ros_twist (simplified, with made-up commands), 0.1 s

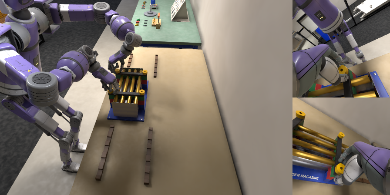R 462 -90 140, 0 0 -100, 96 -29 0, 42, tips 15 18 124, 23 75 125, 6 75 126, -10 40 66. L 460 88 140, 0 0 -100, 97 23 -1, 20, tips 18 -28 124, 23 -65 126, 6 -62 125, -10 -43 56. Base. Camera 718 -817 784, -7 73 -68, 100 9 0

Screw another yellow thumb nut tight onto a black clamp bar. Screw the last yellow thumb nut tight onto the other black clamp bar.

right_twist: {linear: {x: 0.000, y: 0.000, z: 0.000}, angular: {x: 0.00, y: 0.00, z: 0.00}}
right_gripper: {position: 0.043}
right_thumb: {thumb_x: 0.000, thumb_y: 0.000, thumb_z: 0.000}
right_index: {index_x: 0.000, index_y: 0.000, index_z: 0.000}
right_middle: {middle_x: 0.000, middle_y: 0.000, middle_z: 0.000}
right_ring: {ring_x: 0.000, ring_y: 0.000, ring_z: 0.000}
left_twist: {linear: {x: 0.000, y: 0.000, z: 0.000}, angular: {x: -0.02, y: 0.00, z: -0.12}}
left_gripper: {position: 0.006}
left_thumb: {thumb_x: 0.000, thumb_y: 0.000, thumb_z: 0.000}
left_index: {index_x: 0.000, index_y: 0.000, index_z: 0.000}
left_middle: {middle_x: 0.000, middle_y: 0.000, middle_z: 0.000}
left_ring: {ring_x: 0.000, ring_y: 0.000, ring_z: 0.000}
cmd_vel: {linear: {x: 0.000, y: 0.000}, angular: {z: 0.00}}
